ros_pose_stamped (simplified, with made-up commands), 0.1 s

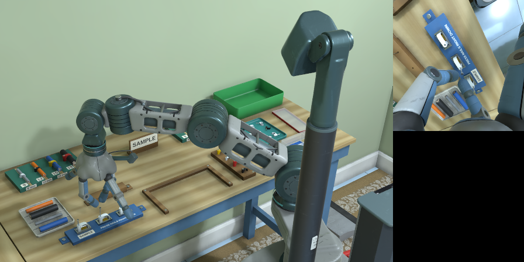R 528 367 90, 0 0 -100, -30 96 0, 5, tips 0 -12 158, 124 0 138, 0 11 158, -124 0 138. Base. Camera -677 832 1091, 72 -46 -52, -53 -85 3
pose: {position: {x: 0.5277, y: 0.3671, z: 0.0905}, orientation: {x: -0.149, y: 0.989, z: 0.000, w: 0.002}}
gripper: {position: 0.0047}
thumb: {thumb_x: 0.0000, thumb_y: -0.0123, thumb_z: 0.1577}
index: {index_x: 0.1238, index_y: 0.0000, index_z: 0.1383}
middle: {middle_x: 0.0000, middle_y: 0.0113, middle_z: 0.1580}
ring: {ring_x: -0.1242, ring_y: 0.0000, ring_z: 0.1379}
base: {forward: 0.0000, left: 0.0000, turn_left: 0.000}

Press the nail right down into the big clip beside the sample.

pose: {position: {x: 0.5254, y: 0.3694, z: 0.0899}, orientation: {x: -0.290, y: 0.957, z: -0.001, w: 0.002}}
gripper: {position: 0.0000}
thumb: {thumb_x: 0.0000, thumb_y: -0.0076, thumb_z: 0.1577}
index: {index_x: 0.1231, index_y: 0.0000, index_z: 0.1385}
middle: {middle_x: 0.0000, middle_y: 0.0054, middle_z: 0.1580}
ring: {ring_x: -0.1243, ring_y: 0.0000, ring_z: 0.1382}
base: {forward: 0.0000, left: -0.0001, turn_left: 0.000}
